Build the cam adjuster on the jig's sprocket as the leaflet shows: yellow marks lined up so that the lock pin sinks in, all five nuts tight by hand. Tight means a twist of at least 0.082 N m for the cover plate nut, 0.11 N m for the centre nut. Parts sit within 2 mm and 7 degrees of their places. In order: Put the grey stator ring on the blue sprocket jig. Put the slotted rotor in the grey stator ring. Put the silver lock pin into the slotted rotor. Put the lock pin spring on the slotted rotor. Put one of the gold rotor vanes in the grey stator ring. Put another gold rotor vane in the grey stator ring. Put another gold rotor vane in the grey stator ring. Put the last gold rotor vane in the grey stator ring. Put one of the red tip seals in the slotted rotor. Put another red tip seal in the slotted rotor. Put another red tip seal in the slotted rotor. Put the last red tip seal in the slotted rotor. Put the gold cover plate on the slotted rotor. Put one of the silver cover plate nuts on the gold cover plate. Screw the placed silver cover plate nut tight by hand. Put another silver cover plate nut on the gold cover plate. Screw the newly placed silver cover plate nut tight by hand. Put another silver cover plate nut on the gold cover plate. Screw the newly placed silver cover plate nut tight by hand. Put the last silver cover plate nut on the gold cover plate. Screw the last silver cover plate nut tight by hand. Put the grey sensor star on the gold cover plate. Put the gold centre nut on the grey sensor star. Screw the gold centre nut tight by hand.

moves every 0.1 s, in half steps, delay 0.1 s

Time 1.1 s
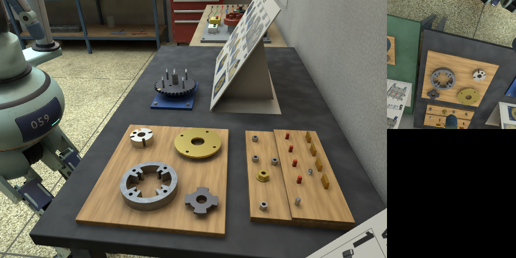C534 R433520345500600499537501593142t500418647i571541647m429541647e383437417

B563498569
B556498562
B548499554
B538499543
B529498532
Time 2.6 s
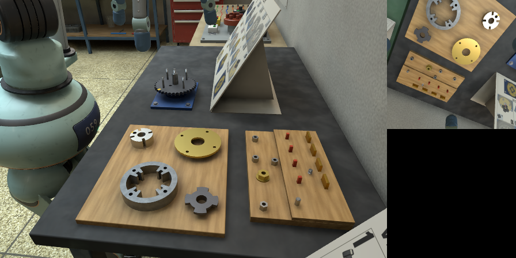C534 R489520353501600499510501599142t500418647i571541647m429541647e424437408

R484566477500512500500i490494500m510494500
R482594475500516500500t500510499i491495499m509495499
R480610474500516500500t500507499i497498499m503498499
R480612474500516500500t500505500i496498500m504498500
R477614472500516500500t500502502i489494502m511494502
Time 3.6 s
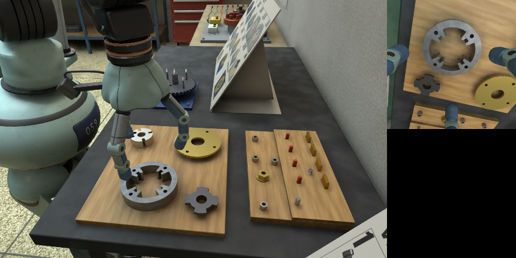C534 R480568341500600500533500594090t500443647i544525647m456525647e439446390

hold
R500500500t500497500
Ri502501500m498501500
hold
hold
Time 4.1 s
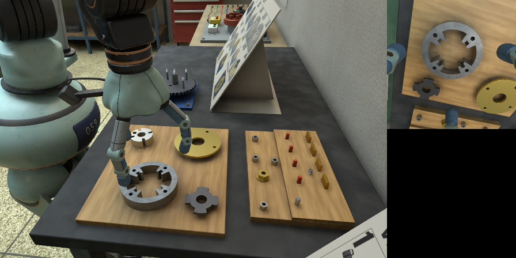C534 R480569341500600500533500594114t500435647i556533646m444533646e439447390

R500520500
R500540500
R500550500
R500548500
R499546502
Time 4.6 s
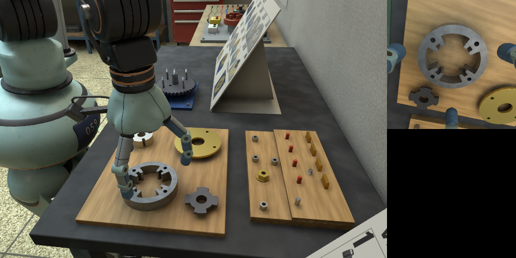C534 R480577341500600500533500594114t500435647i556533647m444533647e442449387

R499540502
R500534500
R500528500t500507500i496497500m504497500
R500516500
Rt500505500i496497500m504497500
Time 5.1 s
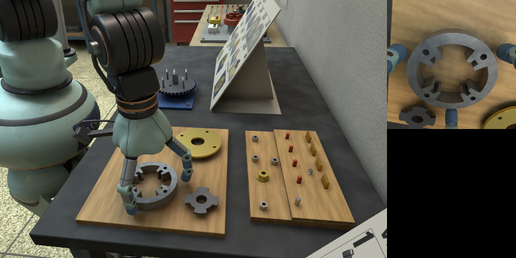C534 R480587341500600500533500594106t500440647i554531647m446531647e447454382

Ri495498500m505498500
Rt500496500i495498500m505498500
Ri499500500m505498500
Rm501500500
Rt500512500i486492500m514492500
Rt500525499i471483497m528484496
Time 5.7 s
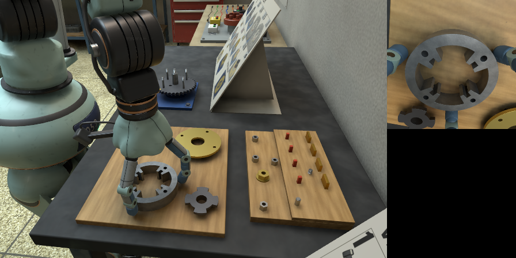C534 R480587341500600500533500594104t500437647i552530646m451529646e447454382

Rt500532496i460477491m538478490
R500496500
R501480504500498500500
R502460516500494500500
R503450549500482500500
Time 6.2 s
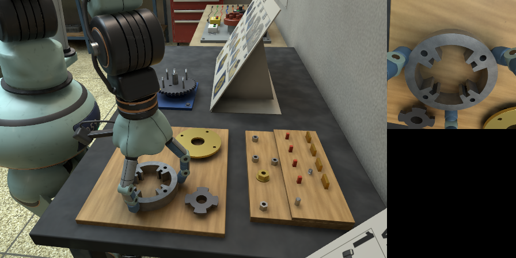C534 R480585342500600500533500595097t500442647i549528647m452527647e447454382

R503450583500468500500
R507456607500456500500
R507462619500452500500
R506468622502452500500
R506468622502450501500
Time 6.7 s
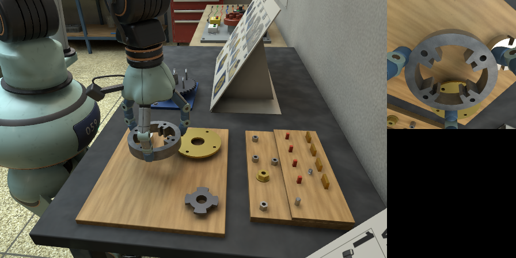C534 R482574364500600499503501600097t500442647i549528647m452527647e439444399

R508470621502450501500
R508470621502450500500
R508468621502452500500
R506468622502452500500m538480490
R507468626502450501500
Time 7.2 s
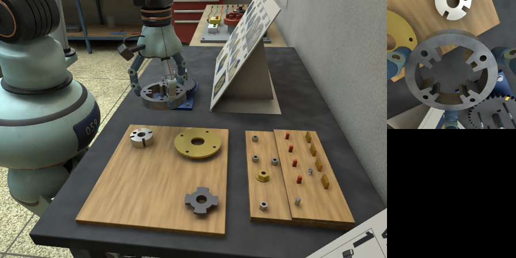C534 R484566401500600499454501589097t500442647i549528647m452527647e426437415

R509470625502450501500
R510470621502450500500
R508476615504454499500
R508496595504462501500
R505520567502474501500
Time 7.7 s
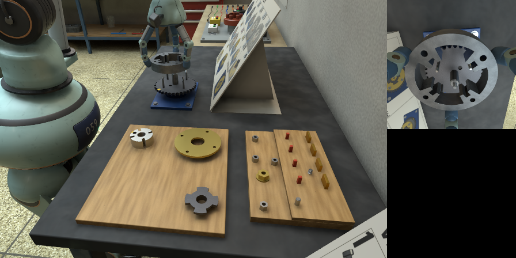C534 R485559430501600499422501562097t500442647i549528647m453527647e423437418

R504522534502486500500
R502512510502496500500
hold
hold
hold
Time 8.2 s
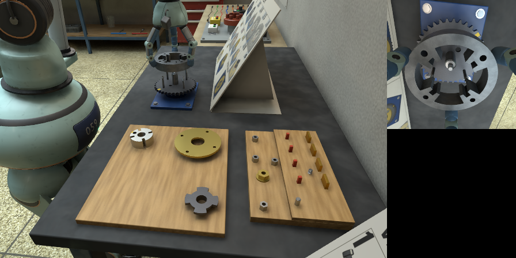C534 R486564439500600500415500552097t500442647i549528647m453527647e429438421

R501504504
R501512506
R501516506
R501514506
R499514506
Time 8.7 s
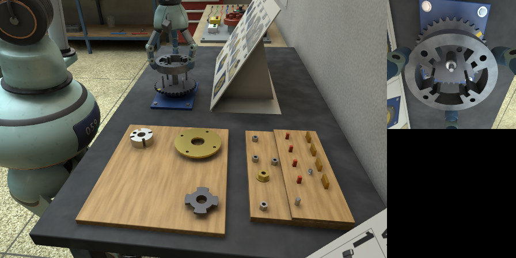C534 R486566440500600500415500552097t500442647i549528647m453527647e431439422

R499514506
R500512502
R500508500
R500512500i462479491m538481490
R500516500
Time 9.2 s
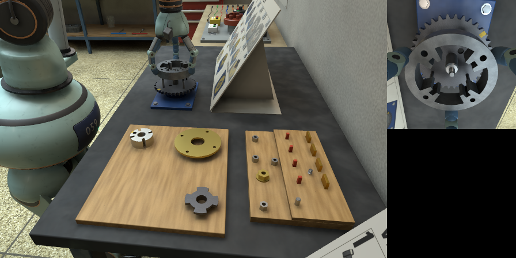C534 R486571441500600500415500552097t500442647i549528647m453527647e435440423

R500512500
hold
hold
hold
R500508500t500533494i456476487m543478486
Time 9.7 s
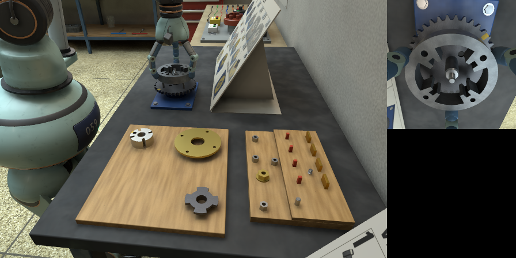C534 R486573441500600500415500552097t500443647i550529647m453527647e437441424

R500518500t500534494i455476486m544477485
R500524500
R500524500t500526497i465481493m535482492
R498514500t500509500i488493500m512494500
Rt500499500i501500500m499500500
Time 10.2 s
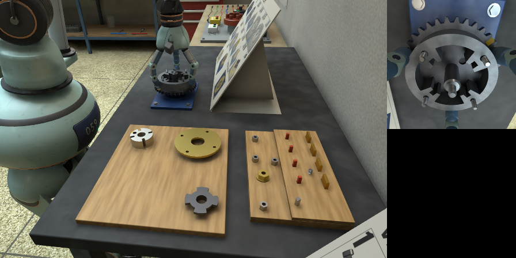C534 R486579441500600500415500552097t500443647i550529647m452528647e442443425

Rt500497500i502501500m497501500
R500500500t500495500i504502500m496502500
Rt500495500i505503500m494504500
Rt500497500
Ri501501500m497502500
R500494500t500510500i495497500m505497500
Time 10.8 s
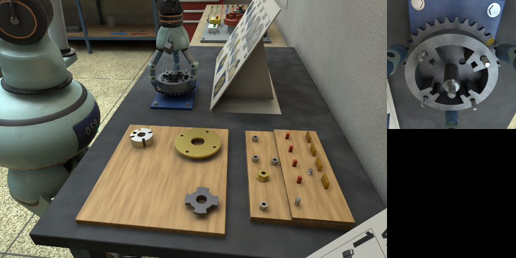C534 R486579441500600500415500552111t500436647i556532647m445532647e442443425

R500470498t500515500i490494500m509494500
R499440494t500512500i490494500m509494500
R493422477500506498500t500496500i501500500m510494500
R488418456500514500500m510495500
R482438430500520500500m510495500
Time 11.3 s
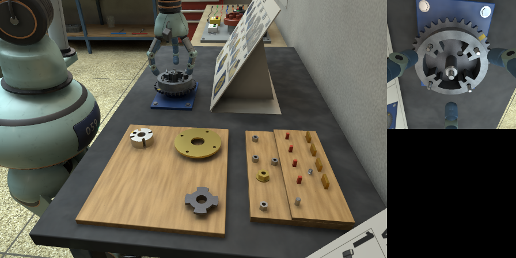C534 R486568439501600500416501554090t500447647i547527647m455526647e432439422

R478464413499526502500t500501500i498499500m501500500
R475490403499528502500t500517499i479488498m515492496
R475508401498528500500t500508500i497498500m505497500
R472520400498528500500t500511500i492496500m503498500
R473526402498528500500t500512500i496498500
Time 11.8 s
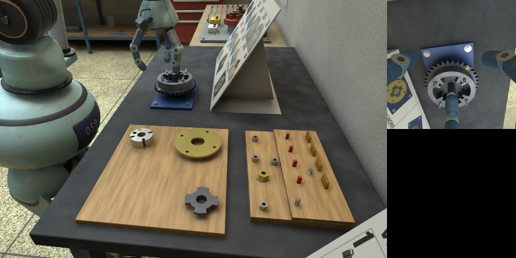C534 R480560416501600500430500572071t500451647i540523646m469518645e418436417

R474530399499528502500i490495500
R474532399498528500500t500512497i483490496m516491495
R475534401498528500500t500502500i497498500m499500500
R474536407498528500500i500500501m497502501
R480546423498522500500
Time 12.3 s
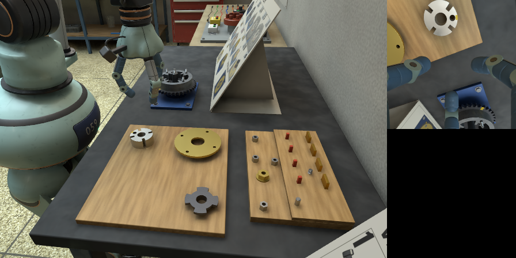C534 R473567390501600501451500587049t500465645i529517645m475515644e424437413

R486552448498514500500
R494542473498508500500
R498522490
hold
hold
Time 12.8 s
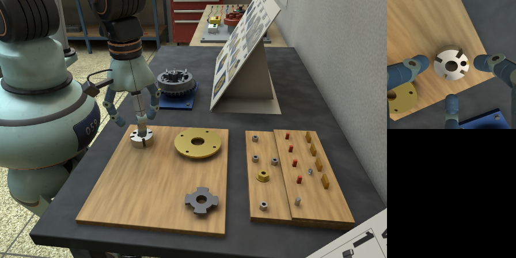C534 R470577377500600500462500592059t500462647i533519647m468519647e433441404

hold
R503520503500502500500
R505536505
R505540503
R502530501t500505500i495497500m504497500
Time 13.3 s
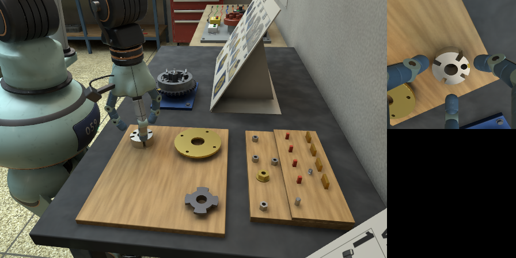C534 R470581378500600500463500593059t500462647i533519647m468519647e437442403

R498516500
Rt500505500i495497500m504497500
Rt500505500i495497500m504497500
Rt500505500i494497499m505498500
Rt500503499i495497498m505498499
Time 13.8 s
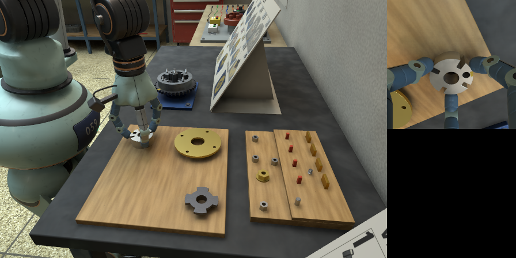C534 R470585378500600500463500593048t500468647i527516648m472516647e441444400

Rt500509496i487492494m512493495
Rt500515494i480488490m520489491
R500496502t500517494i478488490m521488490
R501480504
R503464512500494500500i479488491m520489491
R511454538500480500500
R518454568500466500500
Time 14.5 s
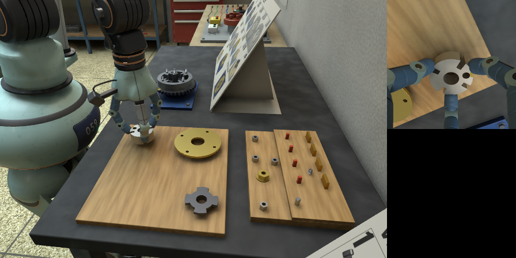C534 R471582379501600500461500592045t500470646i526515646m473515646e437442403

R524460593500454500500
R527466605502448500500
R528468611502444500500
R528470611502444500500
R528470612502444500500
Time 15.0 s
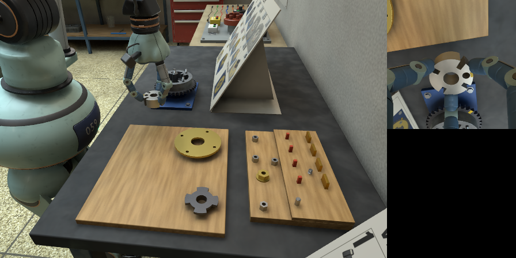C534 R477571406501600499424501564045t500470646i526515646m473515646e426437415

R531470614502444500500
R530472612504446499500
R527478605504448499500
R522500583504458499500
R515522554502472500500
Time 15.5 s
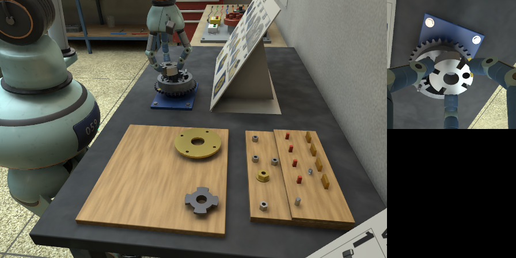C534 R484564433501600500403501524045t500470646i526515646m473515646e426437419

R509524529502486500500
R504514509
hold
hold
hold
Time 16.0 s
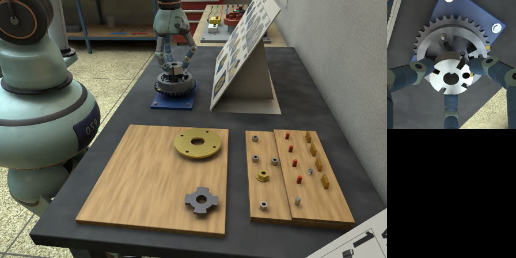C534 R486568441501600501401501512045t500470646i526515646m473515646e432439422

R500502500498498499500
R498504500496498499500
R498506500
R500508500i480487491m521490491
R500514500
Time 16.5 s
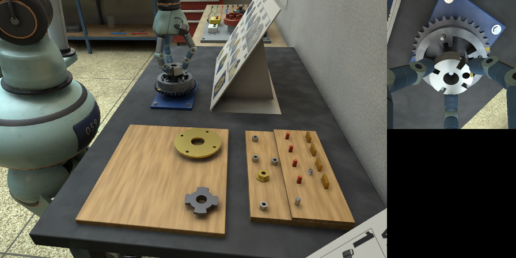C534 R486569441502600499401502511045t500470646i526515646m473515646e433439423

R500520500
R500522500
R500518500
R500510500
hold
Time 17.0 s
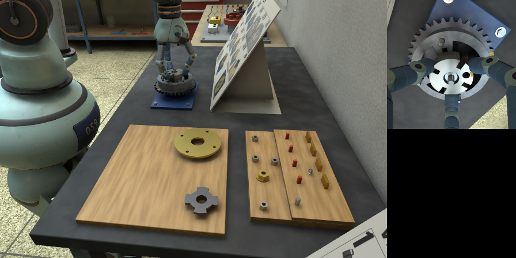C534 R486574441502600499401502511045t500470646i527515646m473516646e437441424

R500500500
hold
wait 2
R500500500500502502500t500512496i484491494m515491494
R500500500500504502500t500504499i494497499m505497499
R500498500500502500500t500499500i501500500m499501500
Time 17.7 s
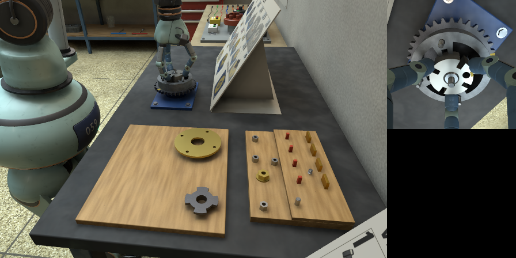C534 R486575441501600499401501511045t500470646i527515646m473516646e438442424

Rt500497500i503502500m497502500
Rt500497500m497502500
R500500500i503502500m498501500
Rt500498500
hold
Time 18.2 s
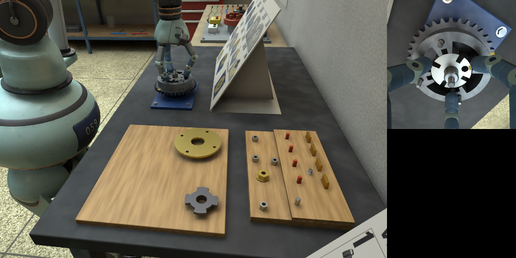C534 R486575441501600499401501512054t500465646i531517647m470518646e438441424

Rm499500500
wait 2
R501472496500502500500t500512500i489494500m510494500
R507446486500508500500
R524448453500526500500t500512500i489494500m510494500
R542466418500544500500t500512500i489494499m511494500
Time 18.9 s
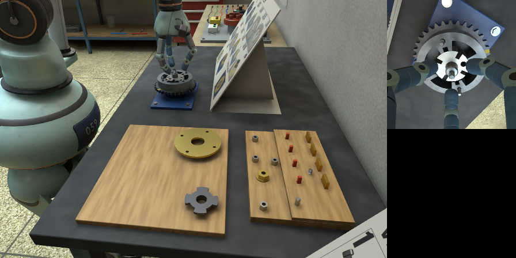C534 R487568438501600499401502517035t500475647i523513647m477513647e433440422

R556488398500556500500t500504499i494497498m505497498
R557502392500560500500t500513494i482490491m517490491
R556508388500562500500t500503498i496498498m504498498
R556508390498560500500t500513495i486492492m515492493
R558508390498560500500t500497504i505503505m496503505
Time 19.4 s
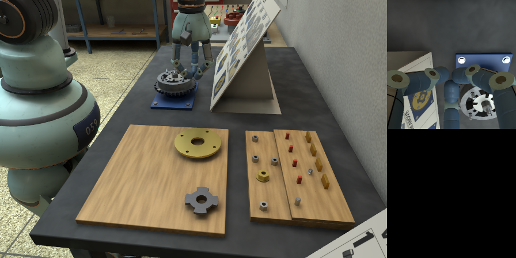C534 R502565410501600500423500564005t500488643i508505642m491505642e438441416

R558510388498562500500t500503499i495497498m505497498
R558510390498562499500t500494503i507504504m493504504
R558510390498562499500t500496502i505503503m495503503
R558508388498562500500
R557508386498562500500
